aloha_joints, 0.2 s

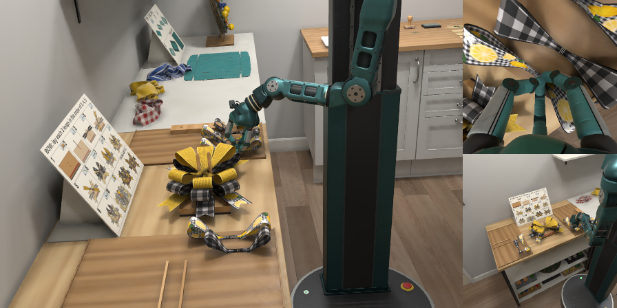R joints 115 2 91 32 -43 142, -54 -420 889, 0 -31 -95, 0 95 -31, 1, tips 0 2 147, 10 6 153, -11 6 153. Torso joints 812. Base. Camera 1574 -379 1633, -90 -3 -42, 0 100 -7
[2.010, 0.041, 1.589, 0.552, -0.745, 2.473, 0.00, 0.000, 0.002, 0.147, 0.010, 0.006, 0.153, -0.011, 0.006, 0.153, 0.812, 0.000, 0.000, 0.000]

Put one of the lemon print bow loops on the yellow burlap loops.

[2.011, 0.038, 1.630, 0.533, -0.777, 2.500, 0.13, 0.000, 0.011, 0.140, -0.019, -0.011, 0.131, 0.018, -0.011, 0.131, 0.812, 0.000, 0.000, 0.000]
